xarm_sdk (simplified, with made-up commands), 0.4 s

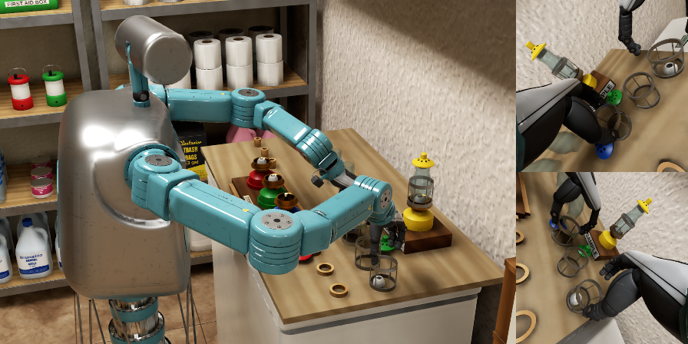R 567 -274 110, 0 0 -100, 81 58 0, 69, tips 15 4 124, 21 89 125, 4 89 126. L 567 -98 96, 0 0 -100, -97 24 0, 54, tips 15 -12 125, 21 -81 126, 4 -82 126. Base. Camera -33 -1480 957, 22 87 -44, 97 -26 -2
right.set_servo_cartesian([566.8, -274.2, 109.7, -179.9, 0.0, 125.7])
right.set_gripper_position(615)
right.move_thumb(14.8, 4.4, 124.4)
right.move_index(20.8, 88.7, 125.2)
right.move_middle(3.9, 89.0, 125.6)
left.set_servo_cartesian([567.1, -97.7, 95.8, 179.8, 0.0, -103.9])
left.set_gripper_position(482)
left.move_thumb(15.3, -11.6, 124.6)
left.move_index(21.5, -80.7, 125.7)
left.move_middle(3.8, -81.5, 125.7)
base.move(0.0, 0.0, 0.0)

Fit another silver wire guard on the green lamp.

right.set_servo_cartesian([566.5, -273.8, 109.5, -179.9, 0.0, 125.8])
right.set_gripper_position(614)
right.move_thumb(15.0, 4.8, 124.4)
right.move_index(20.8, 88.9, 125.1)
left.set_servo_cartesian([546.4, -41.4, 160.2, 180.0, 0.0, -105.6])
left.set_gripper_position(349)
left.move_thumb(16.2, -29.6, 122.6)
left.move_index(21.0, -68.6, 124.5)
left.move_middle(4.0, -74.3, 124.6)
base.move(0.0, 0.1, 0.0)
